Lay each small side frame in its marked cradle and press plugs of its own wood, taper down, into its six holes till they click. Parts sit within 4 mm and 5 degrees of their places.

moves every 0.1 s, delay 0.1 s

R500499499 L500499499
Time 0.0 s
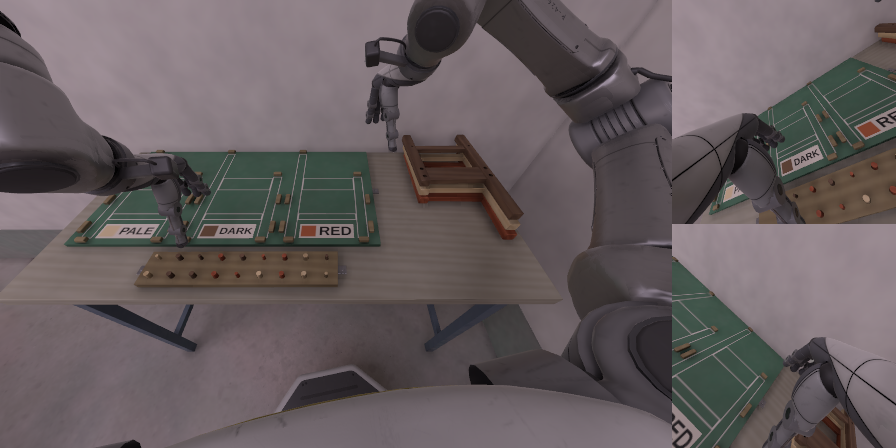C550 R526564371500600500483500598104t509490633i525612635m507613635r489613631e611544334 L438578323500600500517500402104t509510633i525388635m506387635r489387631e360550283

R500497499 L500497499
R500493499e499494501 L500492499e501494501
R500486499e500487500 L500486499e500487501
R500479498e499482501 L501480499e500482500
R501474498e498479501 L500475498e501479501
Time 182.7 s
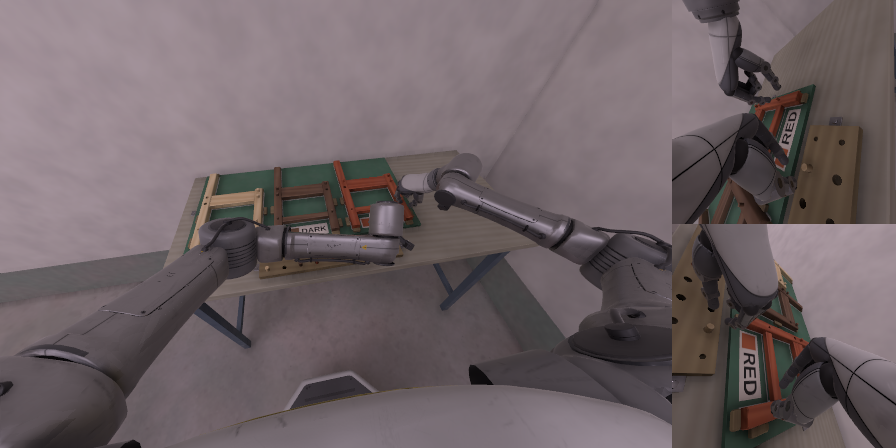C550 R564642393512596527412498547010t516532635i517569636m507547580r489543571e633590300 L534651368473595515452500412009t516468634i517431635m507453580r489456571e448598317

R514498487501493498500 L501513499500501499500
R509499492 L499510499e502502499
R504499496500498499500 L499506499
hold
R500499498
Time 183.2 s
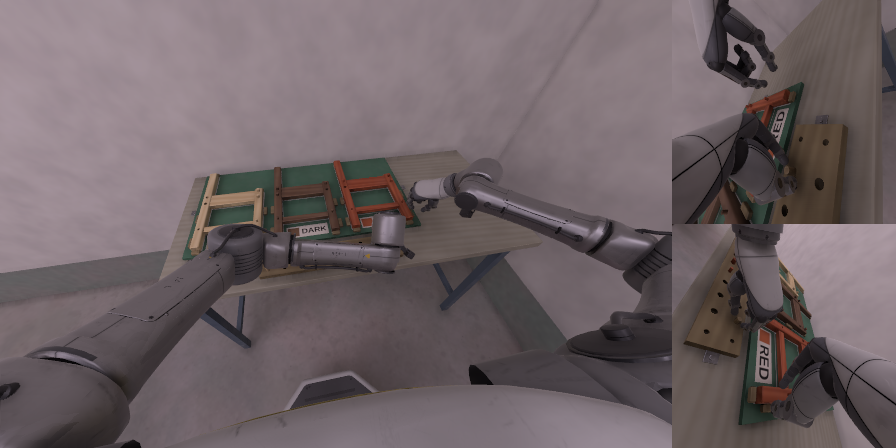C550 R572641388512595530407500537010t516532635i517569636m507547580r489543571e640583294 L536657368473595515451500413009t516468634i517431635m507453580r489456571e451600316

hold
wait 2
L498499499
R498499499
L498499499
hold
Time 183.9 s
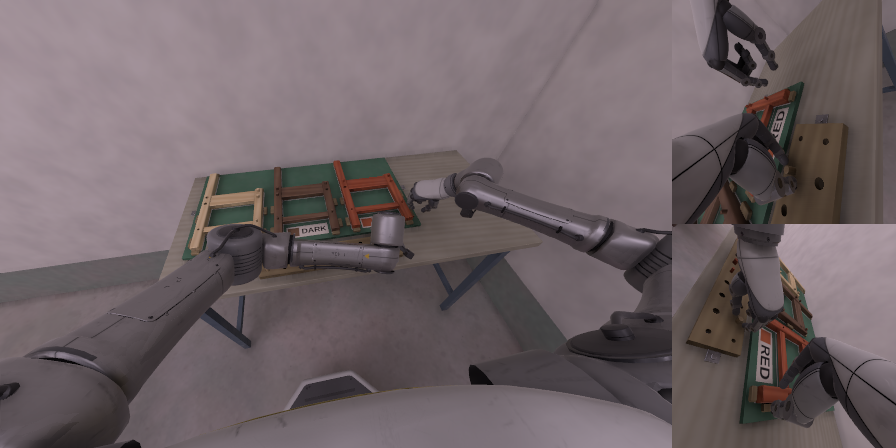C550 R572641388512595529407500537010t516532635i517569636m507547580r489543571e640583294 L535657368473595515451500413009t516468634i517431635m507453580r489456571e450600316

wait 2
Lt500498500i500501500
L500499499t501496500i500504500
Lt501496500
Lt500496500i500504500
Lt500497500i500504500
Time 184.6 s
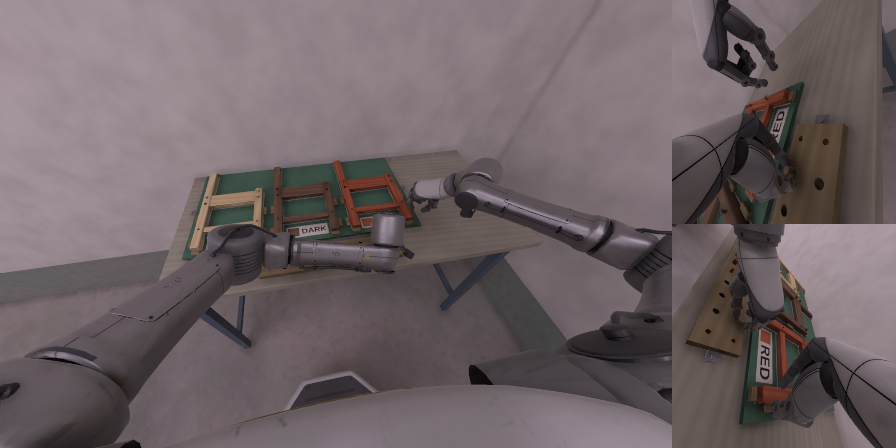C550 R572641388512595529407500537010t516532635i517569636m507547580r489543571e640583294 L536658368473595515451500413004t516464634i517435635m507453580r489456571e450600316

Lt500497500i500504500
Lt500498500
Lt500497499i500503499
Lt500492497i501507497m500500497r500500497
R499499499 Lt500492497i501507497
Lt500492498i501508498m500500496r500500497
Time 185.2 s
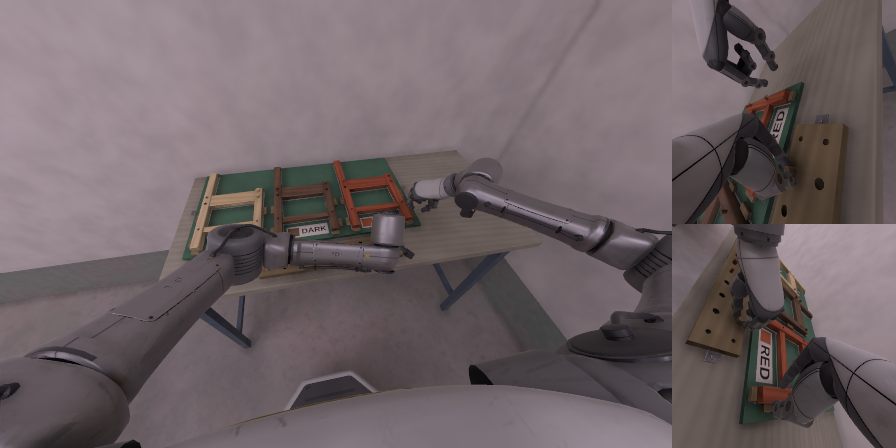C550 R572641388512595529407500537010t516532635i517569636m507547580r489543571e640583294 L536657368473595515451500413000t517461634i517438635m507453579r489456570e450600316

Lt500492498m500500497r500500497
Lt500492498m500500497r500500497
L499498499t500492498m500500497r500499497
L499495499
R498499498 L499491499t500492498m500500497r500499497
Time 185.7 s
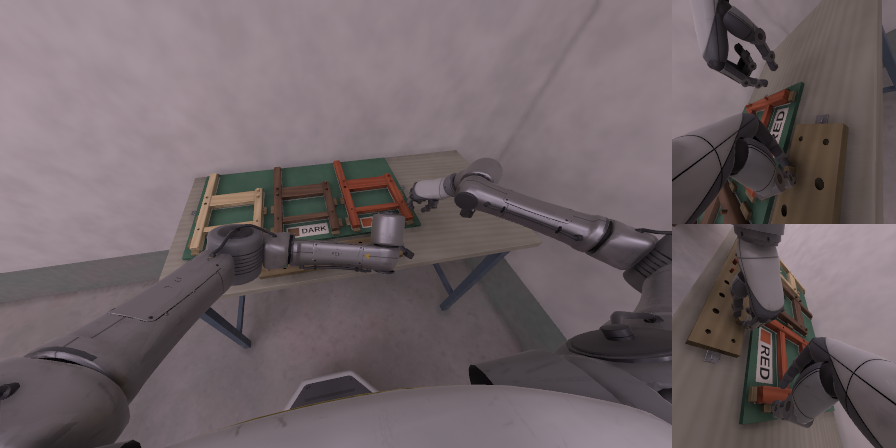C550 R572641388512595529407500537010t516532635i517569636m507547580r489543571e640583294 L535657368473595515451500413000t517461634i517438636m507453574r489456565e450600316

R491499495500501500500 L499484499
R483499491 L497478500500499500500t500492497m500500497r500499497
R474500488500502500500 L487472504500497500500
R468501485500502500500 L475470508500496500500t500492497m500499497r500499498
R463501483500503500500 L461479514500495501500e471488507
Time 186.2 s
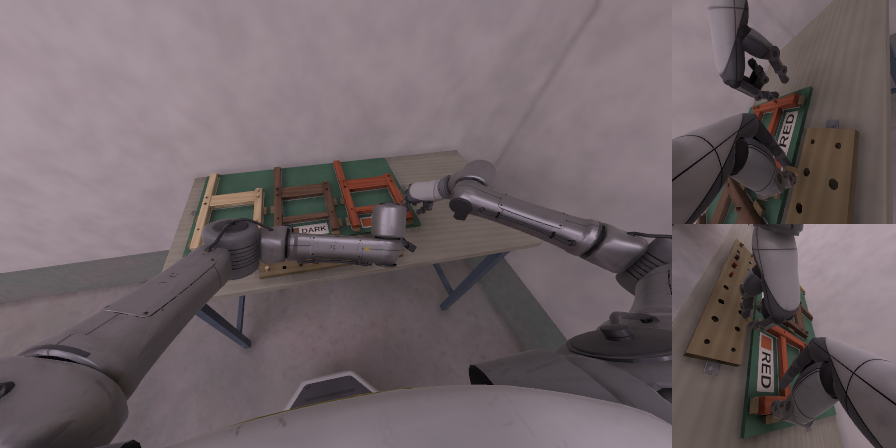C550 R564642384512595529408500539010t516532635i517569636m507547580r489543571e637588295 L532647369473595515453500412000t517461634i517438636m507452570r489454561e445596318

R460501482500503500500 L451490518500495501500e465491504
R459501482500503500500 L446496520500495500500e461495500
R459501482501502500500 L446498519500495500500e461496498
R459501481501502500500 L446499519500494500500
R459502481500503500500 L446498519500494500500
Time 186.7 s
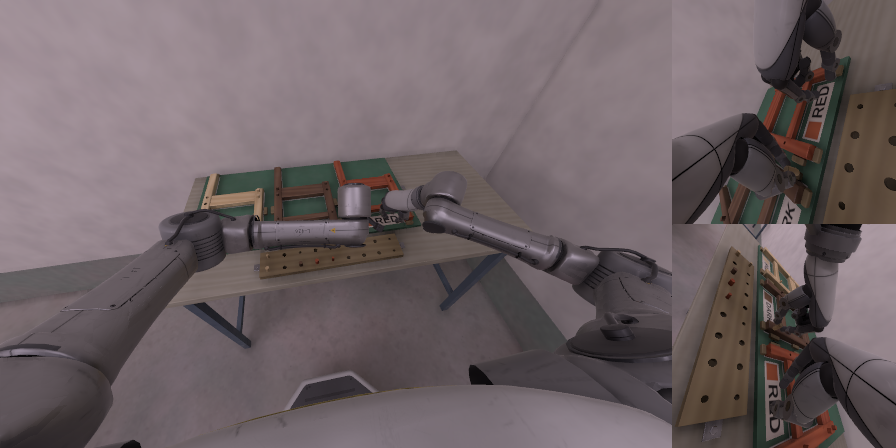C550 R546643376514595529410500543010t516532635i517569636m507547580r489543571e630599297 L510643378472595513460500408000t517461634i517438636m507452568r489454560e429593319

R459501481500503500500 L446498520500494500500t500493498
R459501481500503500500 L446499520500495501500e468493494
R460501481500503500500 L446499520500495501500e469491494
R460501482500503500500 L446498519500495500500e471492493
R459501482500502500500 L446498519500494500500e473494491
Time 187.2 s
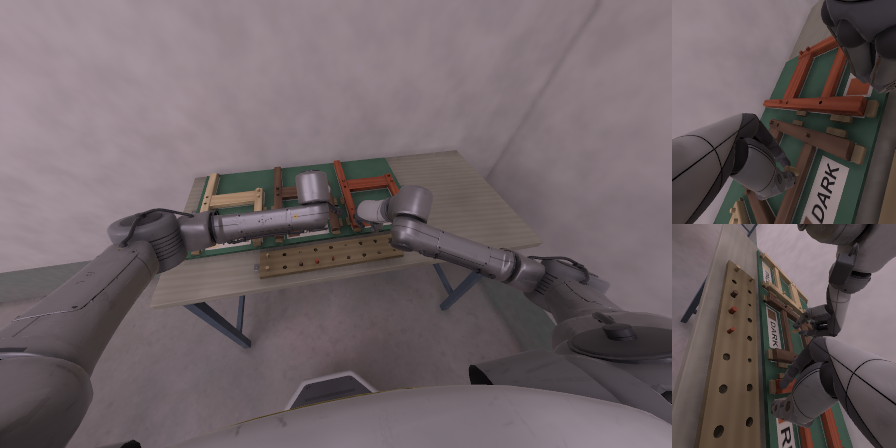C550 R524644366515595528413500548010t516532635i517569636m507547580r489543571e612615303 L479643390470595509470500405000t517461634i517438636m507452568r489454560e408589315

R459501481500502500500 L445498519501494500500e474493491
R459502481500503500500 L446498520501495500500
R459501481500503500500 L446498520501495500500
R459501482500503500500 L446498519500495500500
R460501482500503500500 L447498519500495500500
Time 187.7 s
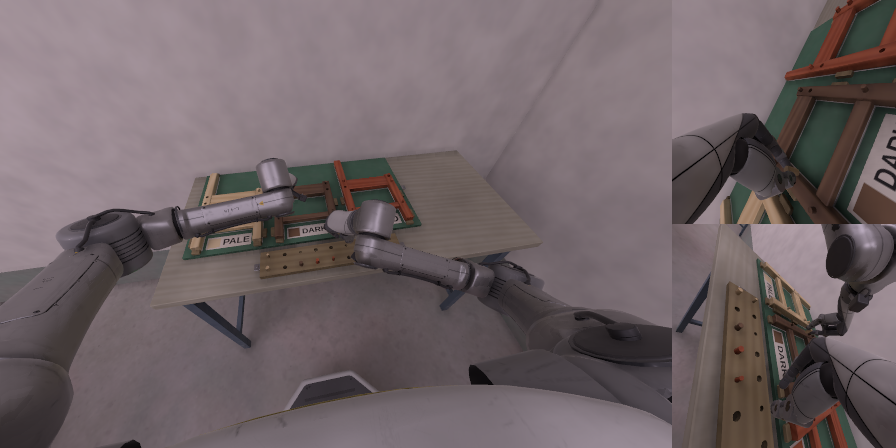C550 R503645357517595527415500553010t516532635i517569636m507547580r489543571e592625306 L451642400469595507480500402000t517461634i517438636m507452568r489454560e396586310

R460501481 L447498519500494500500e488492496
R461502481500502500500 L447497519501494500500e489490497
R462504482500503500500 L447497520501495500500
R464506483500503500500 L446497520501495500500
R472511486500502501500 L447498519500495500500
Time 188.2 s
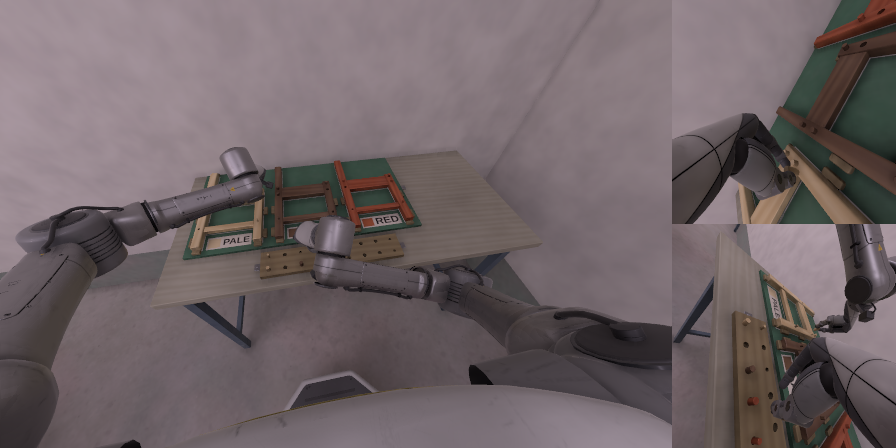C550 R484646349518595526418500557010t516532635i517569636m507547580r489543571e576630307 L426642410469595504488500401000t517461634i517438636m507452568r489454560e391582308

R481515490 L448498519500495501500
R490516494500501500500 L451497518501495501500
R495514497 L456497516501495501500
R498512498 L465500513501496501500
R500510499 L476503509
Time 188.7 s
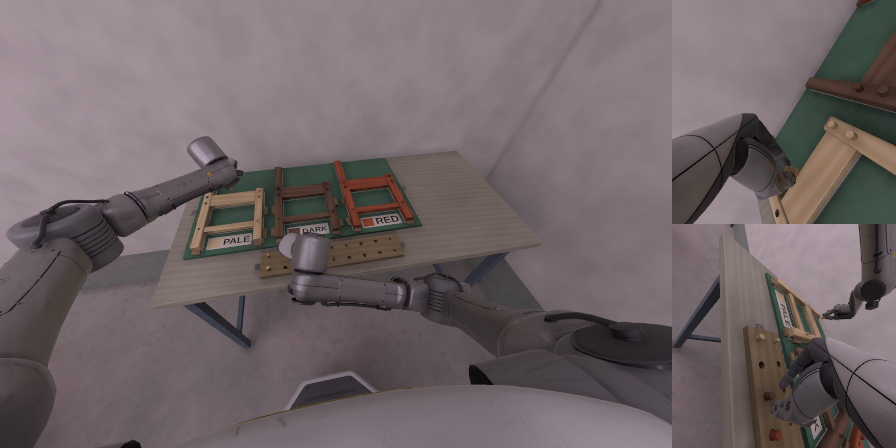C550 R474654344519595525419501559010t516532635i517569636m507547580r489543571e567634303 L397642421469595500498500400000t517461634i517438636m507452568r489454560e392580310

R501508499 L488505504501499500500
R501505499 L496504501e507501505
R501502499 L501503499e505500504
hold
hold
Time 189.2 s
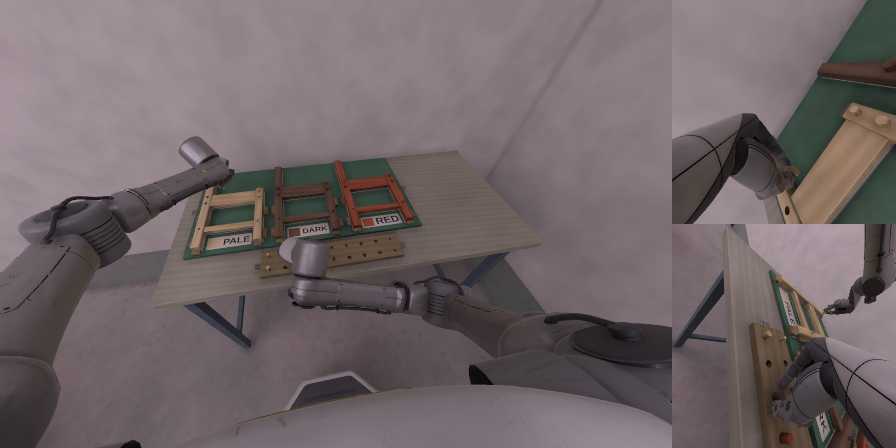C550 R474657344519595525419500559010t516532635i517569636m507547580r489543571e567635302 L392644423469595500500500400000t517461634i517438636m507452568r489454560e394579311

hold
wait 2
R502499499 L502498498
R503499500e504497503 L503498498t500493498i501509497
hold
L502499498
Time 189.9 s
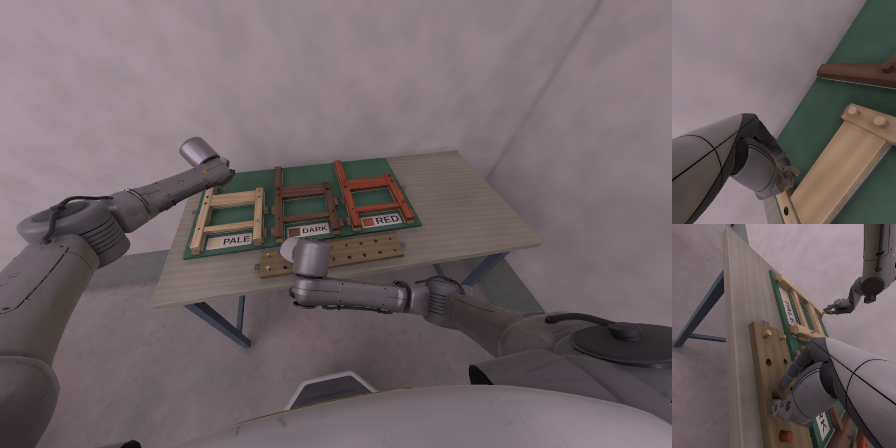C550 R475657345519595525419500559010t516532635i517569636m507547580r489543571e568634303 L393644423469595501500500400000t517461634i517438636m507452568r489454560e394580311

hold
hold
R500500499t500503500i500496500
R499500499t501506500i501494500
Ri501493500
Rt501505500i501493500
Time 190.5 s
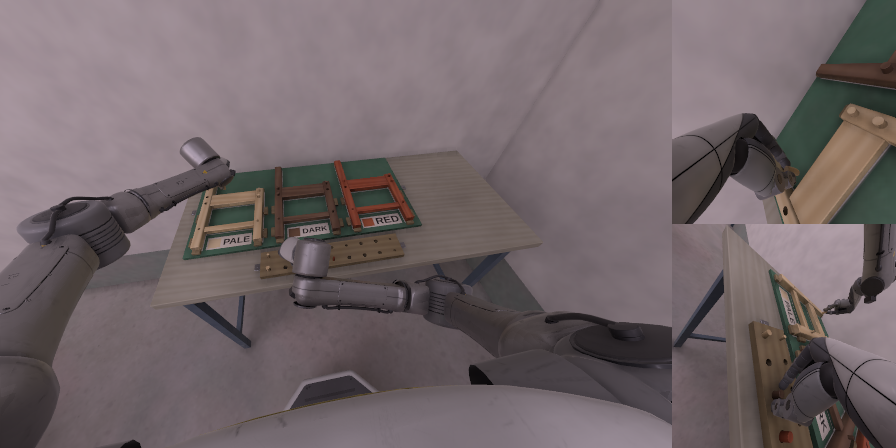C550 R474657345519595525419500559005t516535635i517566636m507547580r489543571e568634303 L393644423469595501500500400000t517461634i517438636m507452568r489454560e393580311

Rt501505500i501493500
Rt500502499i500495498
Rt500506498i501492497m500500498r500500499
Rt501508497i502491496m500500496r500500497
Rt501506498i501495498
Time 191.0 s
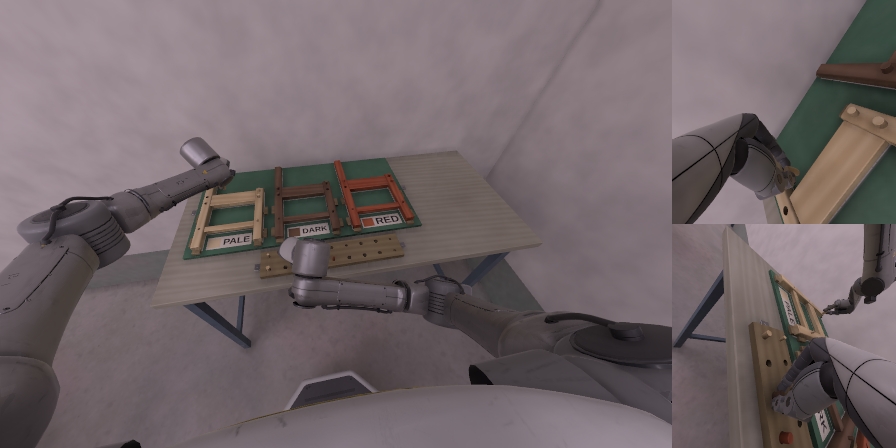C550 R474657345519595525419500559000t516538635i517561636m507547579r489543571e568634303 L393644423469595501500500400000t517461634i517438636m507452568r489454560e394580311

Rm500500497r500500497
Rm500500497r500501497
hold
hold
R501499499
R501495499
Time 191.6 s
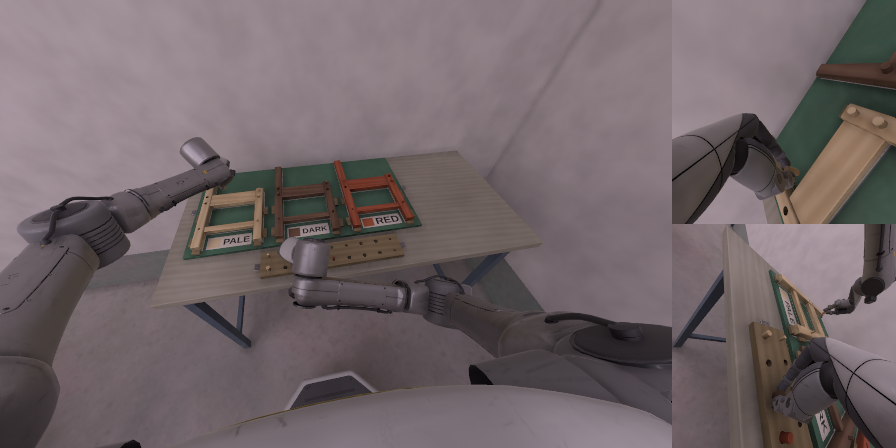C550 R474658345519595525419500559000t516538634i517562636m507547574r489544566e568634303 L393644423469595501500500400000t517461634i517438636m507452568r489454560e394580311

R501491499
R501485500
R501480502501501501500
R503474509501503500500
R506471519500504500500
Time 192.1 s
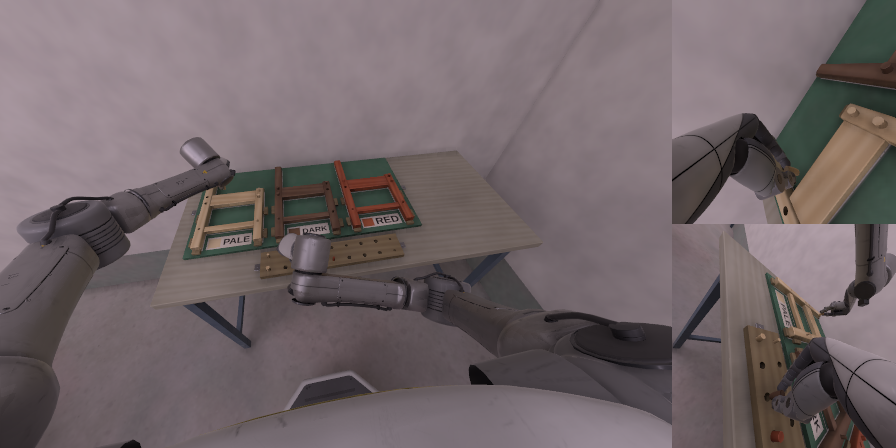C550 R475652345518595525419500559000t516538634i517562636m507547574r489544566e567634305 L393644423469595501500500400000t517461634i517438636m507452568r489454560e394580311

R510478533500504500500
R513487545500505500500
R515494552500506500500e506483520
R516496553500506500500e506483520
R515497552501505500500t501507498i501494498m500500498r500501499e505484518
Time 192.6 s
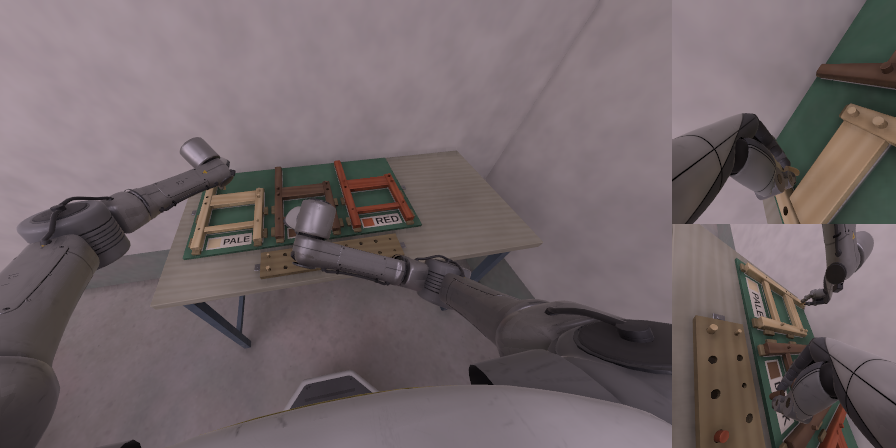C550 R480643363521595523425500566000t516538634i517562636m507547574r489544566e567627313 L393644423469595501500500400000t517461634i517438636m507452568r489454560e394580311

R515498551501505500500t501508498i501493498r500501498e503484517
R515498551501505501500t501509498i501492498m500500497r500501497
R515497552501505501500t501509497i501491497m500500497r500501497
R516498553501505500500t501509497m500500497
R515498552501506500500t501509497m500501498r500501498
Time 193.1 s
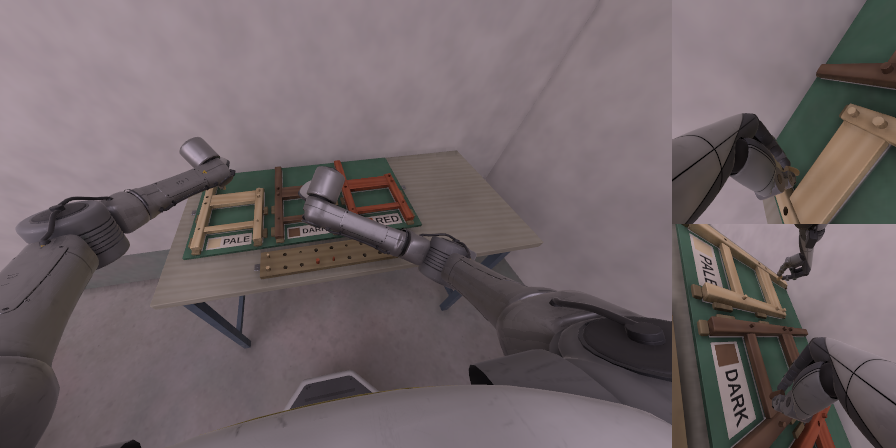C550 R488642393523595521432500573000t517539634i517562636m507548570r489546562e567616324 L393644422469595501500500400000t517461634i517438636m507452568r489454560e393579310

R515497552501506500500t501509497m500501498
R515497551501505500500
R515498549501505501500
R513498545502505501500
R511500536
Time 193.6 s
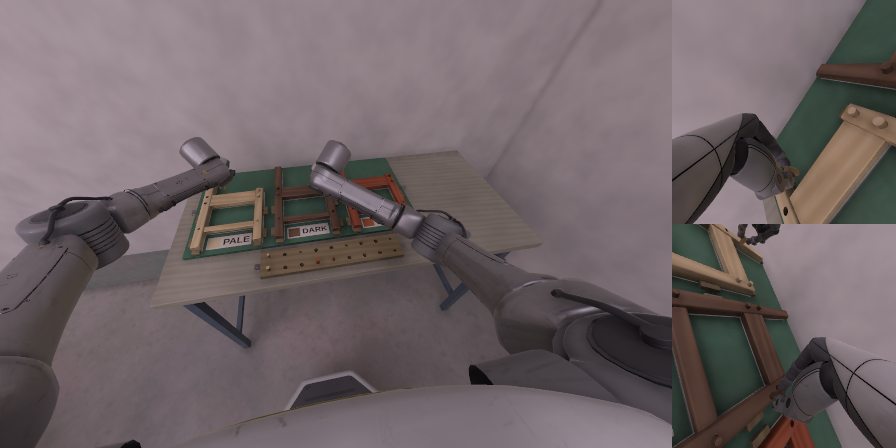C550 R495642418525595518439501579000t517539634i517562636m507549568r489547561e562608331 L393644422469595501500500400000t517461634i517438636m507452568r489454560e393579310

R508503526502502500500
R505505514
R502506505
Rt500507498i501492498
Rt500504499i501495499m500500501r500499501
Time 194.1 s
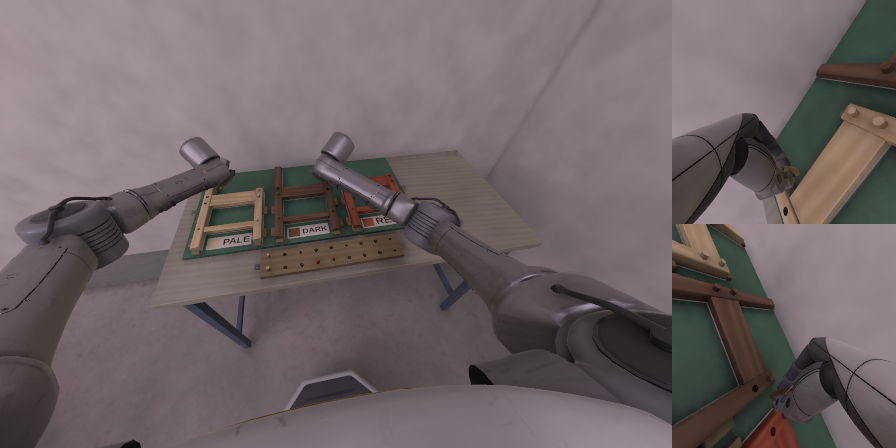C550 R498644430525595519442500581000t517539634i517562636m507549568r489547561e558603334 L393644422469595501500500400000t517461634i517438636m507452568r489454560e393579310

Rt500504499m500499503r500499502
Rt500504499m500499504r500499503
R500500499t500505499r500499503 L499499498
R497502498 L490501495
R494504497501500501500 L479503491501500500500
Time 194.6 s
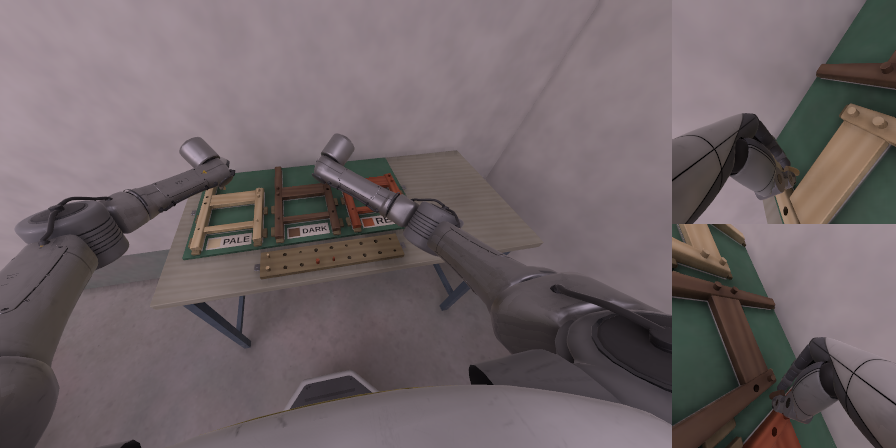C550 R498644430525595519442499581000t517538634i517562636m507548572r489545564e558603334 L392644422469595501500500400000t517461634i517438636m507452568r489454560e393579310

R492505496 L470505488502500500500
R492506495502500501500 L466506487502500500500
R493505496 L471506489502500500500
R496505497501500501500m500500501r500500501 L480503492
R499505498 L491504495
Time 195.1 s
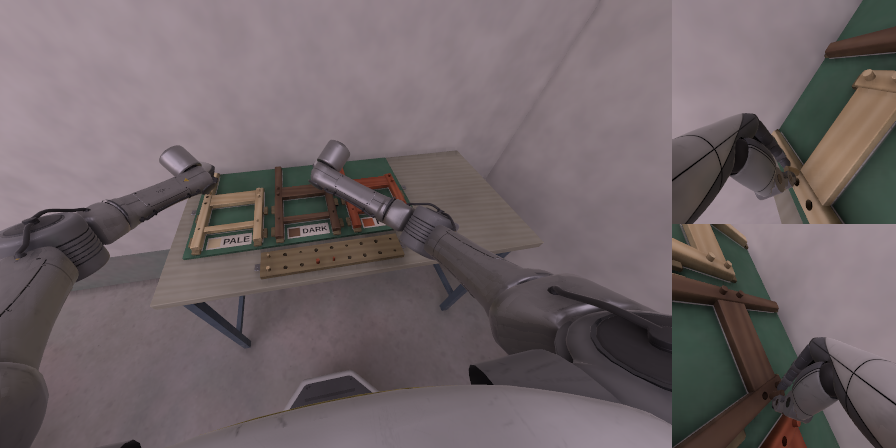C550 R494647429524595521442497581000t517538634i517562636m507548572r489545565e556606333 L377647417469595503500503400000t517461634i517438636m507452568r489454560e385581303

R501507498 L498505498
R501506500 L501506499
R501505501 L500504499
R501502500 L500502499
R501501498 L502501499
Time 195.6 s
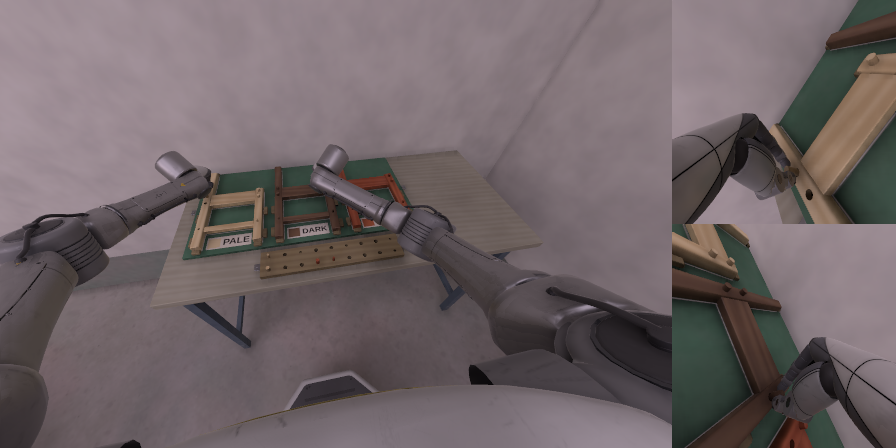C550 R494651429524595521442496581000t517538634i517562636m507548573r489545565e554606332 L375650417469595503500503400000t517461634i517438636m507452568r489454560e386583303

R501501498
hold
hold
R501501499t501507498i501493497 L501500498t501492498i502510496
Rt501510497i502490496m500500498r500500498 L501501498t501489497i502513495
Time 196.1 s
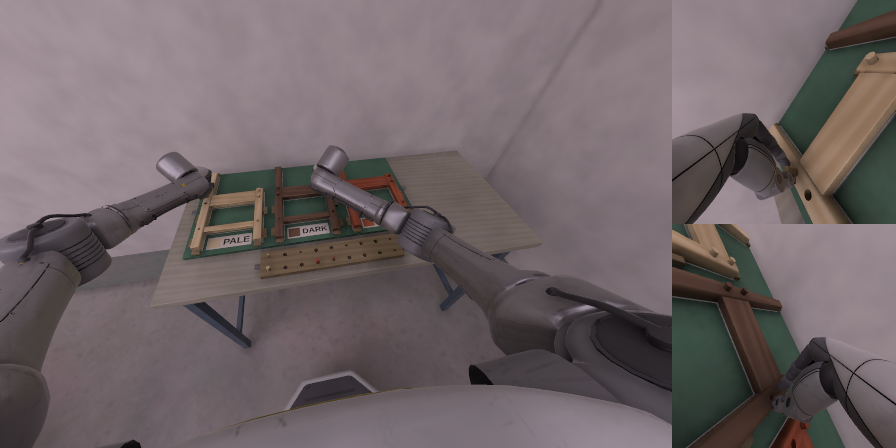C550 R493651429524595521442496581000t517538634i517562636m507548573r489545565e554607332 L375651417469595503500503400000t517461634i517438635m507452568r489454560e386583304

R501502499500502500500t501512496i502489496m500500497r500501497 L500502498500498500500t501488497
R501502499500505500500t501513496i502487496m500500497 L501502499500495500500t501487496
R501502499500511500500t501514495i502486495m500501497r500501497 L501502499500489500500t501487496
R501502500500517500500t501513496 L500501500500483500500t501487496i502513495
R501502500500519500500t501513496 L501501500500481500500t501487496
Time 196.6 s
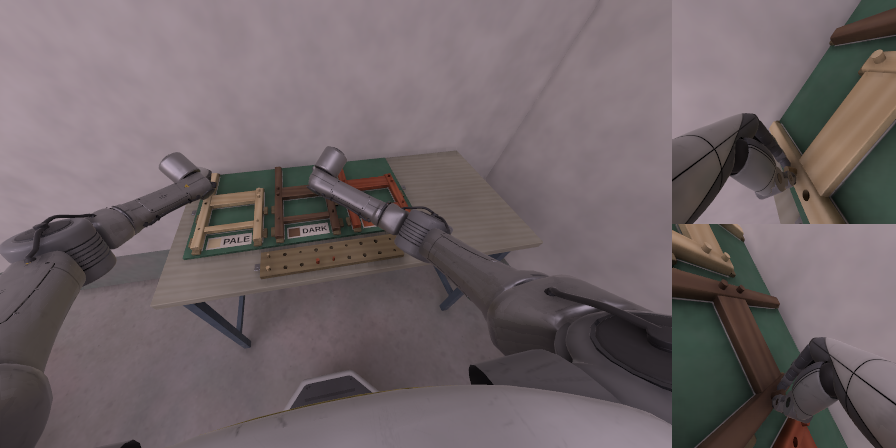C550 R493651429525595519448496586000t517539634i518562636m507548570r489546562e552607332 L375651417469595501507503400000t517461634i517439635m507452568r489454560e388584305

R501502500500518500500t501513496 L501501499500482500500t501487496
R501502499500512500500t501513495m500500499 L501500499500488501500
Rt501513495 L501500499
Rt501513495
Rt501513496
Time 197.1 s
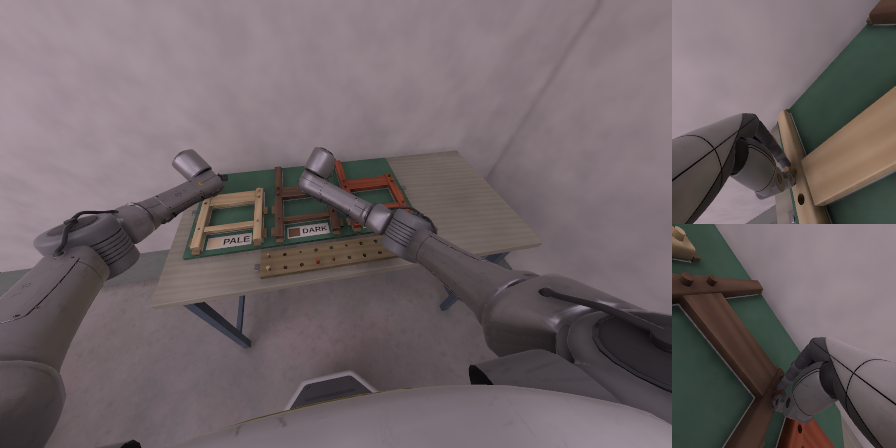C550 R494652429528595513470496595000t517539634i518561636m507549568r489546561e544606331 L375652417469595494531504405000t516462634i517439635m507452568r489454560e395586309

R501501499500499500500
R501502499500492500500e508498502
R502502498500485500500
R503502498500481500500
R503502498500481500500
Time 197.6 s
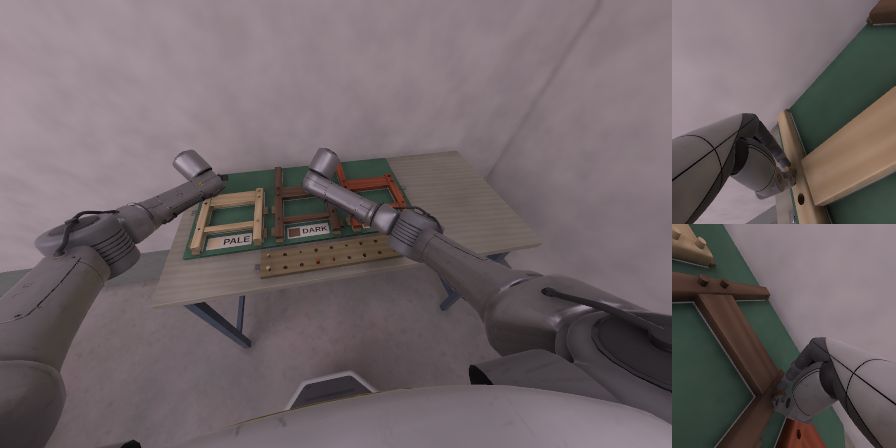C550 R493652429526595518454496589000t517539634i518561636m507549568r489546561e550607332 L375652417469595494531504405000t517462634i517439635m507452568r489454560e395586309

R502502498500488500500
R501502498499495500500
hold
hold
R502501499t501510497i501490497 Lt501490497i501509497
R502500499t500503499i500497499 L501499499t500497499i500503499
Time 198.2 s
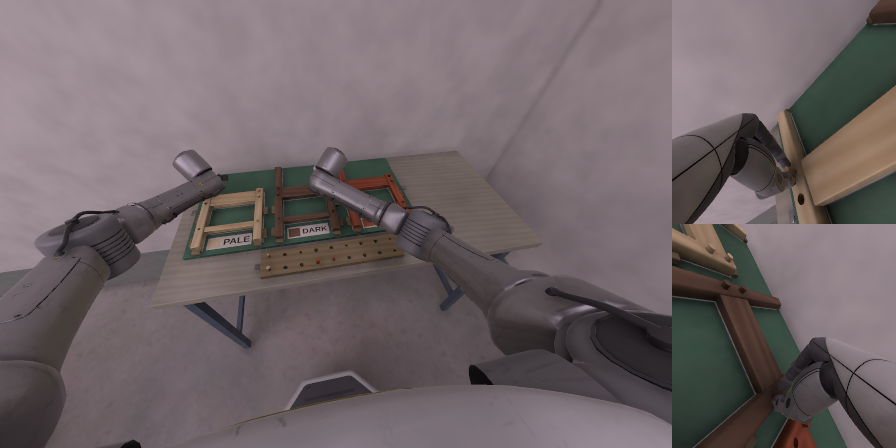C550 R493652429524595521445496583000t517539634i518561636m507549568r489546561e554607332 L375652417469595494531504405000t516462634i517439635m507452568r489454560e395586309

Rt500499500i501500500 Lt500501500i500499500
Ri501500500
Rt500499500i500501500 Li500499500
Lt500500499i500499500
Rt499497500i499503500 Lt500502500i500497500
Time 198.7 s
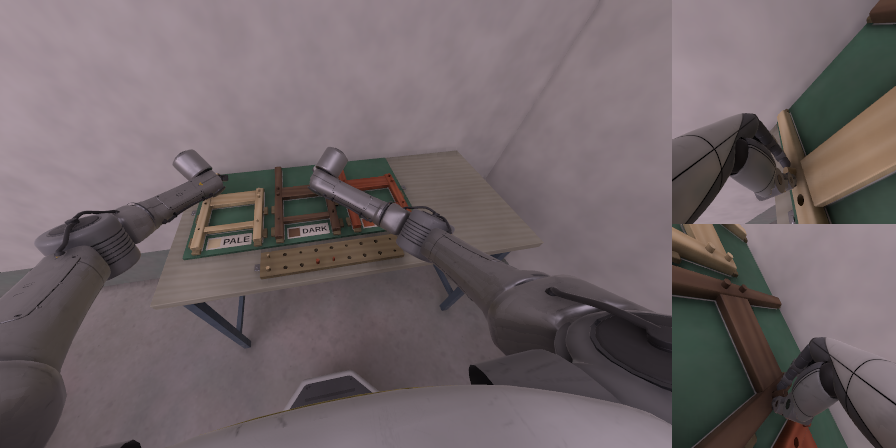C550 R494652429524595520445496583003t516537634i518563636m507549568r489546561e554607332 L375652417469595493531503405003t516464635i517438635m507452568r489454560e395586309

R501498499t499495500i499506499m500499503r500499503 Lt499505500i499495500m500501503r500501503
R501496499500501501500m500499505r500499506 L501496498500500499500t499504500i499495500m500500505r500502506
R501494499499502503500t500498500i499503500m499499508r500499506 L500493498501500497500t500502500m500503506r500503507
R501489499496505506500r500499506 L499488497501501493500m499501507r500502507
R501485499493508509500m500501504r500498505 L499485496502502489500i500499501m499499505r500500505e488490497
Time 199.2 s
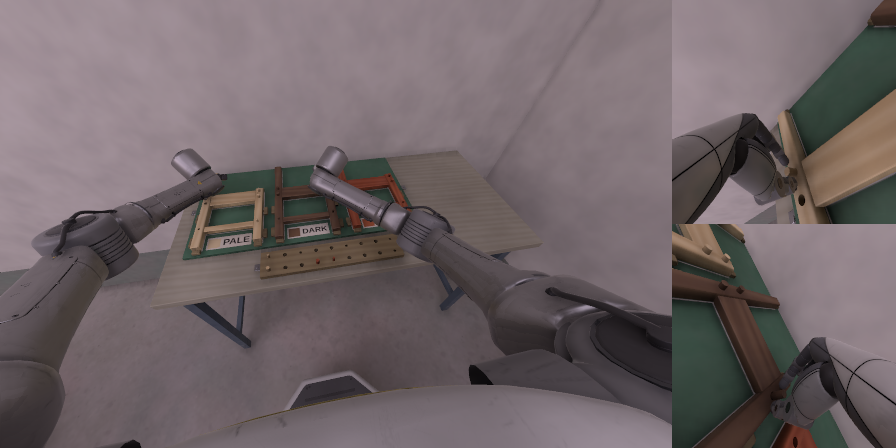C550 R494651429522596518446496584010t516532634i517569635m507547574r489545567e554606332 L375651417472596494531503405009t515468634i517432635m507454574r489457567e392585307

R503486497492510511500m500500502r500499503 L500486494503502487500m500499504e484490493
R505491493492510512500m500500502 L500490490503503486500r500500502
R507495491492510512500m500500502 L502495487502503486500m500500502
R507498491493510511500m500500502 L502497488502502487500m500500502
R505502494496506506500m500500502 L502502491501501492500
